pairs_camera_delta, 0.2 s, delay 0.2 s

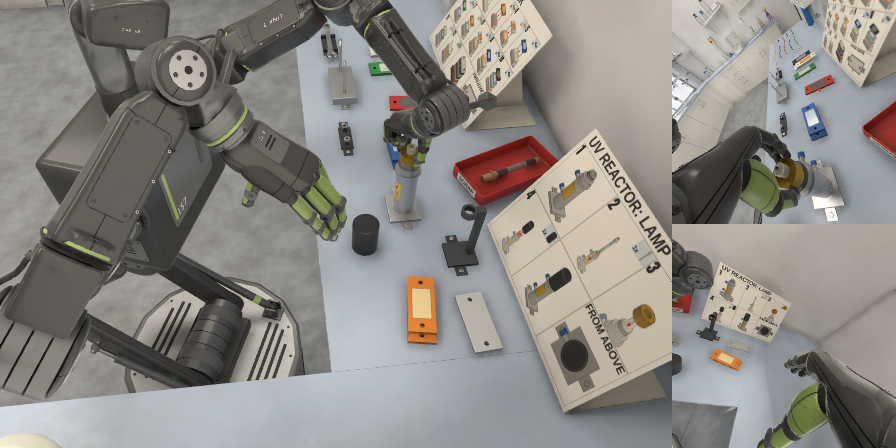R -55 -20 682, 0 62 78, 97 20 -16, 96, tips 15 -12 123, 21 106 124, 4 106 125, -13 107 122, -28 104 102. L 150 -143 1089, 0 63 78, 38 72 -58, 38, tips 15 -19 124, 23 -72 125, 6 -72 125, -10 -40 66, -21 -39 60. Base. Camera 937, 0 -62 -78

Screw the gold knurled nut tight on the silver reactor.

R: position x=+0 y=+0 z=+0 | L: position x=+0 y=+0 z=+0 rotation rx=+0.0 ry=+2.5 rz=+3.2 grip=-21 thumb thumb_x=+4 thumb_y=-41 thumb_z=-15 index index_x=-2 index_y=+20 index_z=-6 middle middle_x=-1 middle_y=+19 middle_z=-7 ring ring_x=+0 ring_y=+0 ring_z=-5 little little_x=+1 little_y=+0 little_z=-4 | base forward=+0 left=+0 turn_left=+0.0
